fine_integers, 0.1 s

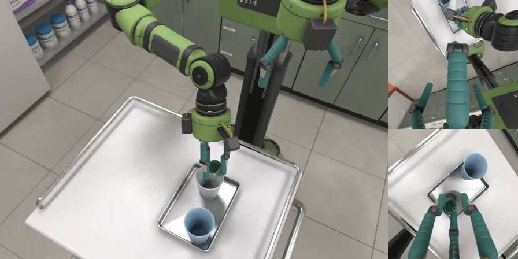R 544 60 1040, 37 26 -89, 93 -17 33, 36. L 455 143 1300, 0 0 -100, 0 -100 0, 102. Camera 886 184 1667, -54 -27 -80, -47 88 1
54385,5959,103997,22592,19852,7124,3588,45500,14324,129956,31401,12,6,10200

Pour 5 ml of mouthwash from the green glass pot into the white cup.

54499,5923,104122,24875,20734,6878,3402,45505,14308,129952,31407,11,1,10200
